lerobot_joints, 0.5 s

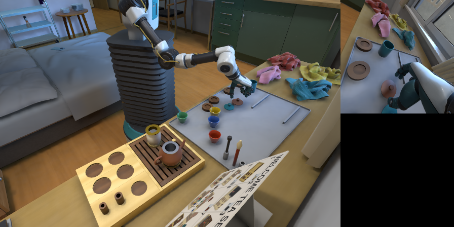R joints 44 12 70 30 -77 -32, 646 -279 57, 0 0 -100, 88 48 0, 59, tips 15 10 124, 23 83 125, 6 84 126, -10 40 66, -22 39 60. Torso joints 261. Base. Camera 596 -1175 631, -27 72 -63, 95 32 -4
{"j1.pos": 44.1, "j2.pos": 12.5, "j3.pos": 70.1, "j4.pos": 29.9, "j5.pos": -76.5, "j6.pos": -32.2, "grip.pos": 61, "thumb_x.pos": 14.7, "thumb_y.pos": 9.8, "thumb_z.pos": 124.4, "index_x.pos": 23.4, "index_y.pos": 83.5, "index_z.pos": 125.2, "middle_x.pos": 6.3, "middle_y.pos": 83.7, "middle_z.pos": 125.6, "ring_x.pos": -9.9, "ring_y.pos": 40.2, "ring_z.pos": 65.8, "little_x.pos": -21.7, "little_y.pos": 38.6, "little_z.pos": 59.7, "t1.pos": 261.0, "forward.pos": 0.0, "left.pos": 0.0, "turn_left.pos": 0.0}

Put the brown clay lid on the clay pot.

{"j1.pos": 43.7, "j2.pos": 12.1, "j3.pos": 66.4, "j4.pos": 30.1, "j5.pos": -73.0, "j6.pos": -34.0, "grip.pos": 28, "thumb_x.pos": 14.7, "thumb_y.pos": 23.1, "thumb_z.pos": 124.4, "index_x.pos": 23.5, "index_y.pos": 66.4, "index_z.pos": 125.3, "middle_x.pos": 6.3, "middle_y.pos": 65.5, "middle_z.pos": 125.7, "ring_x.pos": -10.0, "ring_y.pos": 40.1, "ring_z.pos": 65.8, "little_x.pos": -21.4, "little_y.pos": 38.6, "little_z.pos": 59.7, "t1.pos": 261.0, "forward.pos": 0.0, "left.pos": 0.0, "turn_left.pos": 0.0}
